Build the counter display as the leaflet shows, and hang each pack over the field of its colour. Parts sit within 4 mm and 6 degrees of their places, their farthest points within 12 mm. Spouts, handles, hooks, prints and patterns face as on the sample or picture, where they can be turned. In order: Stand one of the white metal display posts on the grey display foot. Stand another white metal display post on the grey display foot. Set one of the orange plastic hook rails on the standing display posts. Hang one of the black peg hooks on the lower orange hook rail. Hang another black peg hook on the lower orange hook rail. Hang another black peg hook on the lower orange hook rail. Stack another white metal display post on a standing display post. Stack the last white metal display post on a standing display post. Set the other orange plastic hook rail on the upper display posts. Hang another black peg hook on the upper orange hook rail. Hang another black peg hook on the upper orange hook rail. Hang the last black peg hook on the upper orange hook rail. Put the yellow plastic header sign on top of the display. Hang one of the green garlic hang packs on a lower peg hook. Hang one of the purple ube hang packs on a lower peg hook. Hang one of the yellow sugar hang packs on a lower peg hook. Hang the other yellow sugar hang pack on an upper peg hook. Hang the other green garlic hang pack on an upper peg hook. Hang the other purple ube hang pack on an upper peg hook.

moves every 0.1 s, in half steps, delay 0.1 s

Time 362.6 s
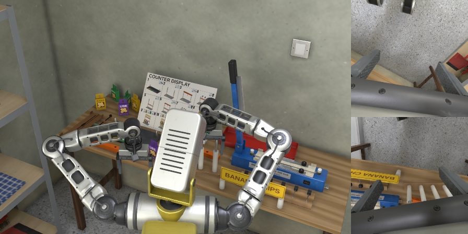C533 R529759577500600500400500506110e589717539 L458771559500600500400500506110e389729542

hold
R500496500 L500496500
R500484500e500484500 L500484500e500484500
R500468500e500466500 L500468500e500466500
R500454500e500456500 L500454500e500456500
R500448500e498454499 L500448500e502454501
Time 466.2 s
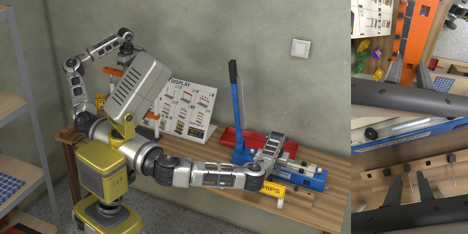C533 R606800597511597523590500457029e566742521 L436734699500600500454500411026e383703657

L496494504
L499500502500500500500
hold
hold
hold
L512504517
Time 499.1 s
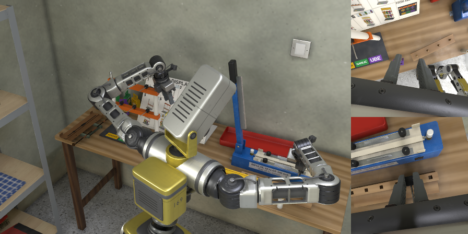C533 R633789590522586545590500456015e620729494 L492748656524596516555501417032e415724627

L597542421497534496500e542458519
L599542422499534497500e553458524
L597544421499534497500e567458527
L597544421499534497500e579458526
L597542421500534496500e589462524
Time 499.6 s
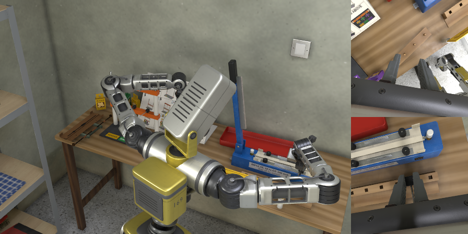C533 R633789590522586545590500456015e620729494 L521760633529595507523500403035e433711634

L599542422500534496500e603470522
L597542421499534497500e612476518
L598544419497534496500e617484511
L598544419497534496500
L597542421500534496500
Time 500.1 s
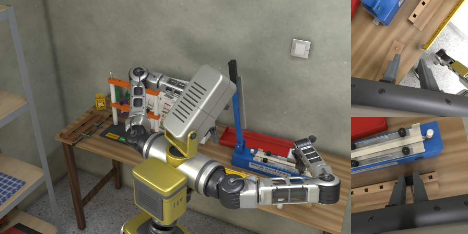C533 R633789590522586545590500456015e620729494 L545771613531595497494499400035e457705638

L597542421500534496500
L596542423499534497500
L593540426499532497500e613524471
L579534435500526496500
L558526451500520496500
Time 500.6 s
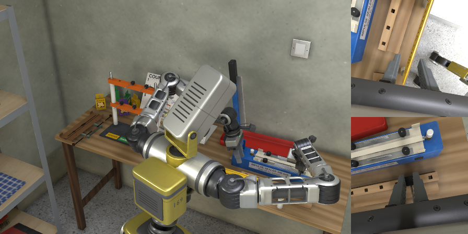C533 R634789590522587545590500456015e620729494 L570782592531594488464500407035e490709634

L537516471499514497500
L517508488
hold
hold
hold
L504520497
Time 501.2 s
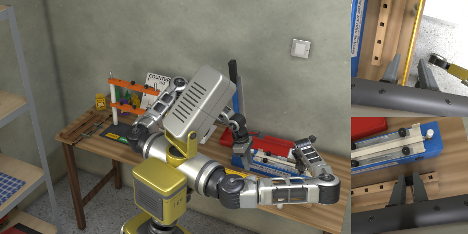C533 R633789590522586545590500456015e620729494 L577785587531594485456500410035e500713630

L510540494
L516556490
L519564489
L515556492
L513542493
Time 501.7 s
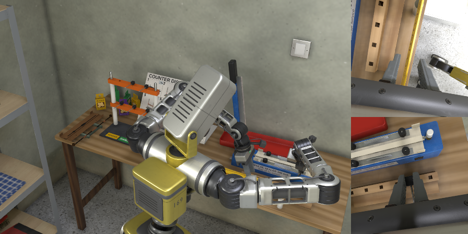C533 R633789590522586545590500456015e620729494 L580798585531594485456500410035e507721628

L510532494
L509526496
L505514498
hold
hold
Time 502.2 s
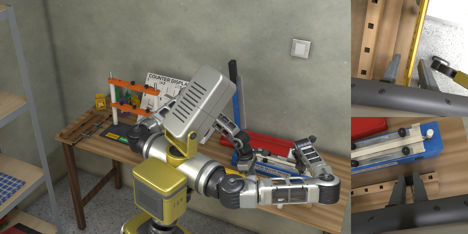C533 R633789590522586545590500456015e620729494 L583805584531594485456500410035e509724627

L500500500500500500465
hold
hold
hold
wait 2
L500480500
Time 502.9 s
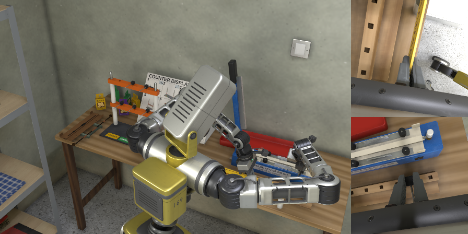C533 R633789590522586545590500456015e620729494 L583805584531594485456500410004e509724627

L500460500e494472499
L500452500
L500456500
L500474500
hold
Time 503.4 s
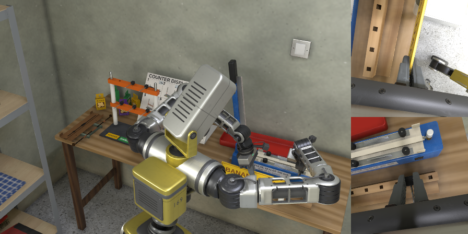C533 R633789590522586545590500456015e620729494 L582796584531594485457500410004e508719627

hold
hold
B498500502
B492500507
B484500515
B476499524
